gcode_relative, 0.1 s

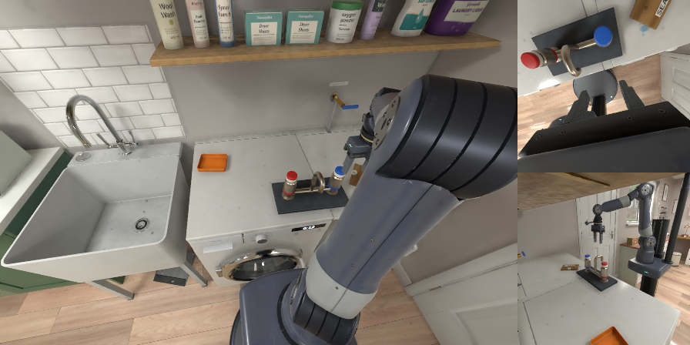R 388 -240 261, -1 0 -100, -2 -100 0, 58. Camera 18 140 722, 66 -11 -75, -17 -99 0

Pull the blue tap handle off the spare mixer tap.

G91 G1 X19.8 Y-5.9 Z-12.5 A0.0 B0.0 C-0.4 S57.8
